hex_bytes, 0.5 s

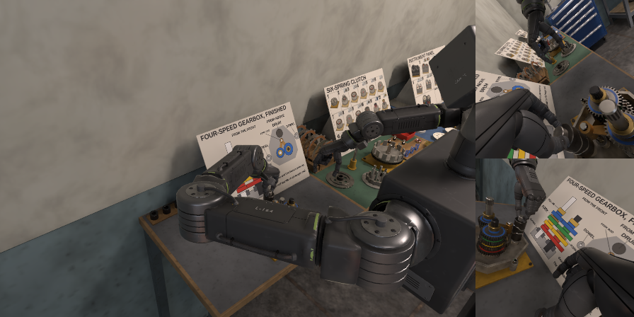R 307 673 907, -9 97 -23, -93 0 36, 32, tips 12 9 105, 13 70 105, 5 37 62, -8 34 56, -18 33 50. L 118 688 820, 3 100 3, -65 4 -76, 6, tips 14 -26 105, 14 -50 106, 6 -38 53, -9 -36 47, -18 -35 43. Base. Camera 825, 2 57 82, 100 -3 0

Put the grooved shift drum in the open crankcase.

8008008008008008009AE8008008008008008008008008008008008008008008008127F78887D57DC802FFF800800800800800800800800800800800800800800800800800800
